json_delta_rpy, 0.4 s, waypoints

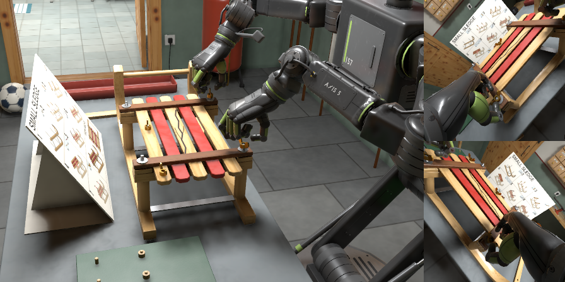R 461 -137 175, 0 -1 -100, 93 36 -1, 17, tips 17 25 106, 17 69 107, 7 43 74, -10 40 66, -21 39 59. L 457 144 174, 0 0 -100, -96 29 0, 17, tips 16 -24 106, 17 -69 107, 6 -43 74, -10 -40 66, -21 -39 60. Base. Camera 791 1019 703, -25 -83 -49, -96 26 4

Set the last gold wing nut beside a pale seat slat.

{"right": {"position": {"x": -0.8, "y": 0.1, "z": -16.3}, "grip": 0.18, "thumb": {"thumb_x": -0.4, "thumb_y": -0.9, "thumb_z": 0.0}, "index": {"index_x": -0.1, "index_y": 0.5, "index_z": 0.0}, "middle": {"middle_x": 0.0, "middle_y": 0.0, "middle_z": -0.8}, "ring": {"ring_x": -0.1, "ring_y": 0.1, "ring_z": -0.3}, "little": {"little_x": 0.5, "little_y": 0.1, "little_z": -0.6}}, "left": {"position": {"x": -0.9, "y": -0.7, "z": -14.7}, "rotation": {"roll": 0.0, "pitch": -0.1, "yaw": 0.0}, "grip": 0.18, "thumb": {"thumb_x": -0.1, "thumb_y": 0.8, "thumb_z": 0.0}, "index": {"index_x": -0.3, "index_y": 0.2, "index_z": 0.0}, "middle": {"middle_x": 0.0, "middle_y": 0.0, "middle_z": -0.7}, "ring": {"ring_x": 0.0, "ring_y": 0.0, "ring_z": 0.1}, "little": {"little_x": 0.3, "little_y": 0.0, "little_z": -0.7}}, "base": {"forward": 0.1, "left": 0.0, "turn_left": 0.0}}
